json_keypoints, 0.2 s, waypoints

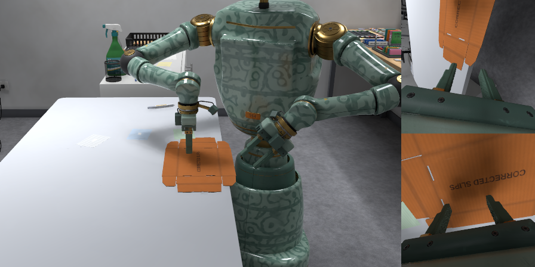R 423 -121 802, -1 0 -100, 86 51 -1, 71. L 493 133 837, 35 -61 -71, -35 62 -71, 46. Base. Camera 1640 591 1405, -81 -45 -37, -48 88 0
{"right": {"points": [424.2, -120.5, 922.2, 383.5, -144.1, 802.8, 461.5, -97.8, 801.5]}, "left": {"points": [450.3, 206.7, 921.9, 481.2, 153.4, 813.7, 503.9, 112.8, 860.2]}, "base": [0.0, 0.0, 0.000]}

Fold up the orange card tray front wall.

{"right": {"points": [422.1, -122.7, 898.7, 381.8, -146.4, 779.2, 459.7, -100.0, 778.2]}, "left": {"points": [450.2, 207.1, 922.0, 481.1, 153.9, 813.8, 503.9, 113.3, 860.3]}}
